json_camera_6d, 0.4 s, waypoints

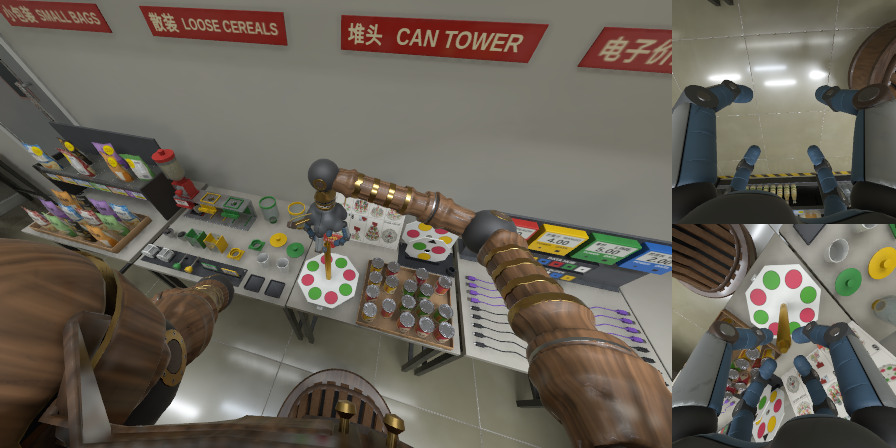R -31 58 784, 0 64 77, 30 -73 61, 45, tips 0 -34 178, 32 -3 178, 4 31 178, -32 3 177. L -749 476 784, 0 65 76, 89 -34 29, 120, tips 0 70 179, 69 0 179, 0 -69 179, -69 0 179. Base. Camera 934, 0 -65 -76
{"right": {"position": [-0.031, 0.058, 0.784], "rotation": [-0.953, -0.232, 0.192, 0.301, -0.730, 0.613], "gripper": 0.045, "thumb": [0.000, -0.034, 0.178], "index": [0.032, -0.003, 0.178], "middle": [0.004, 0.031, 0.178], "ring": [-0.032, 0.003, 0.177]}, "left": {"position": [-0.749, 0.476, 0.784], "rotation": [-0.451, -0.679, 0.579, 0.893, -0.344, 0.291], "gripper": 0.120, "thumb": [0.000, 0.070, 0.179], "index": [0.069, 0.000, 0.179], "middle": [0.000, -0.069, 0.179], "ring": [-0.069, 0.000, 0.179]}, "base": [0.000, 0.000, 0.000]}

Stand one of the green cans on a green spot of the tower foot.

{"right": {"position": [0.024, 0.072, 0.747], "rotation": [-0.979, -0.156, 0.134, 0.206, -0.743, 0.636], "gripper": 0.073, "thumb": [0.000, -0.047, 0.179], "index": [0.046, -0.001, 0.179], "middle": [0.001, 0.046, 0.179], "ring": [-0.045, 0.001, 0.179]}, "left": {"position": [-0.748, 0.476, 0.783], "rotation": [-0.451, -0.679, 0.579, 0.893, -0.344, 0.291], "gripper": 0.121, "thumb": [0.000, 0.070, 0.179], "index": [0.070, 0.000, 0.179], "middle": [0.000, -0.070, 0.179], "ring": [-0.070, 0.000, 0.179]}, "base": [0.000, 0.000, 0.000]}
